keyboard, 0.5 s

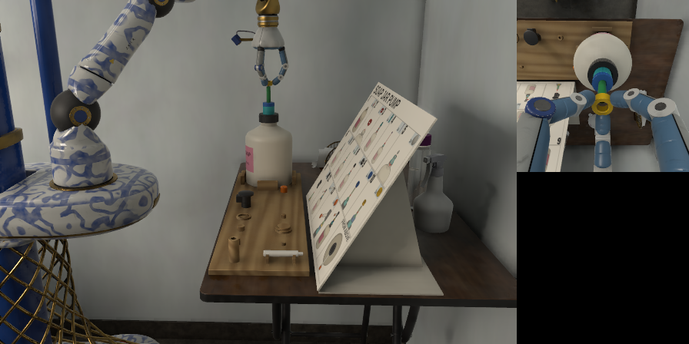R 27 156 1432, 0 100 0, 54 0 84, 20, tips 0 -18 146, 15 9 145, -16 9 145. Base. Camera 476, 0 29 96, 100 1 0

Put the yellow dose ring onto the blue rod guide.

> f8 x15
